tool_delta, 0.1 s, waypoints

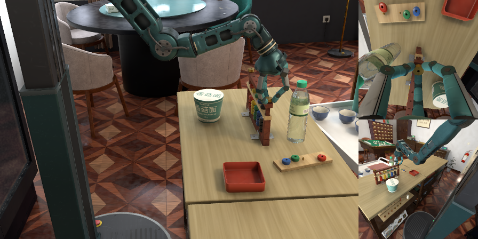R 269 520 1139, 0 100 0, -95 0 30, 17, tips 0 -17 151, 15 9 151, -14 8 151. Base. Camera 1492, -2 46 89, 100 4 0

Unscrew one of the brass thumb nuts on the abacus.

R500499499500500501486t500505498i493496497m507496497 B500500500
